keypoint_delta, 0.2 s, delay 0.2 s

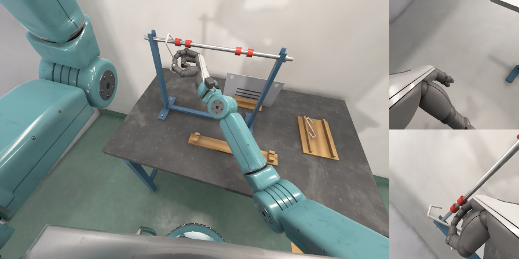R -69 261 459, -94 -12 31, 32 -20 92, 0, tips 18 39 106, 19 53 109, 7 44 65. L -51 -132 368, 83 -2 56, 55 22 -81, 96, tips 15 12 123, 21 -106 124, 4 -106 125. Base. Camera 1306, 0 81 58, 100 0 0

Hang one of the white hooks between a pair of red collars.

R502509502504485504505486504t500503499i500498498m500500501 L500500500 B500500500
